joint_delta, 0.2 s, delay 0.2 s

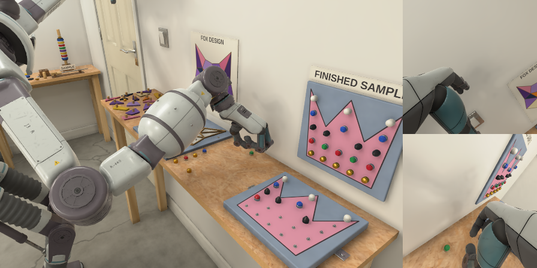R joints 52 51 -11 107 22 -98 75, 728 -521 887, 13 8 -99, 50 -87 0, 7, tips 24 39 133, 26 78 135, 8 54 93. L joints 149 46 -72 133 73 -102 80, 561 94 1346, 36 4 -93, -93 1 -36, 119, tips 22 14 152, 30 -130 154, 6 -130 154. Torso joints 410. Base. Camera 249 -1147 1346, 39 80 -46, 89 -45 -3

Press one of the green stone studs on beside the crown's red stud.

R516470479495478509508499t500500500i500499500m500500500 L500500500500500500501500 B500500500
